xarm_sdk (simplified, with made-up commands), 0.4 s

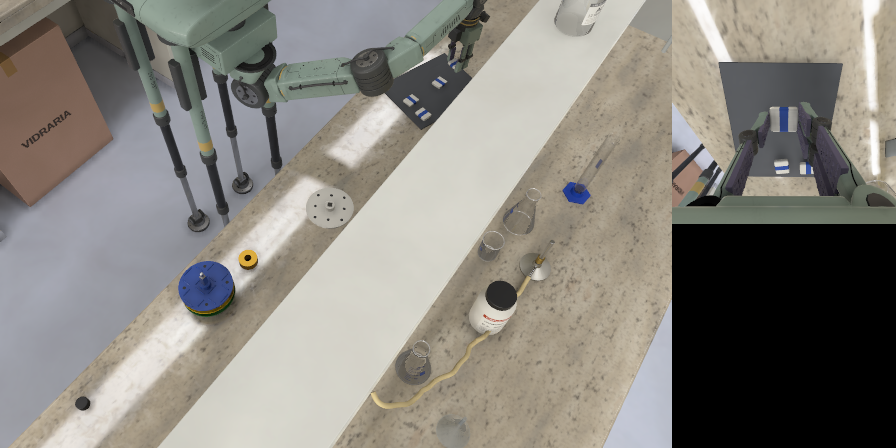R 591 484 995, 0 0 -100, 97 -24 0, 35. Base. Camera 1168 -765 2219, -33 40 -86, 75 66 2
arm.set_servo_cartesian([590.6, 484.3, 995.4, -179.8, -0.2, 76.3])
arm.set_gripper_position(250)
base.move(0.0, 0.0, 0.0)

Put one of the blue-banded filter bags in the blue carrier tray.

arm.set_servo_cartesian([588.0, 399.2, 1017.8, -180.2, -0.3, 77.6])
arm.set_gripper_position(237)
